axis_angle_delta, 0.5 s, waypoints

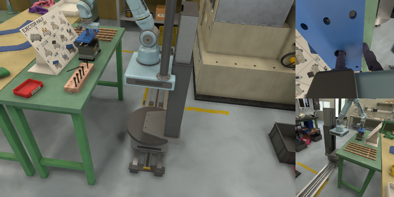R 481 -40 971, 0 -1 -100, -100 -1 0, 37. Base. Camera -92 1323 1597, 8 -77 -63, -99 -14 4

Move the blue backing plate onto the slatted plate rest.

position: -0.6 -19.2 0.7; rotation: 0.39 -0.90 0.21 0.5; gripper: 0.0
base: 0.0 0.0 0.0
